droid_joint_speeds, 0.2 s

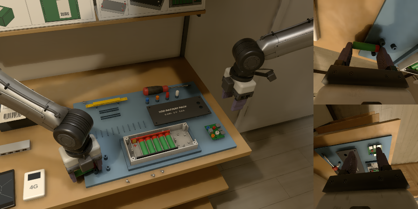R joints -31 51 -59 123 -7 -65 -16, -3 -237 123, 0 0 -100, -100 -1 0, 51. L joints 11 44 -123 103 -15 -59 -45, -67 253 38, 0 -1 -100, 24 -97 1, 65. Torso joints 609. Base. Camera -503 213 688, 67 -25 -69, -31 -95 4

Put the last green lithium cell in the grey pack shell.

[0.00, 0.00, 0.00, 0.00, 0.00, 0.00, 0.00, 0.46, 0.00, 0.00, 0.00, 0.00, 0.00, 0.00, 0.00, 0.43, 0.000, 0.000, 0.000, 0.00]
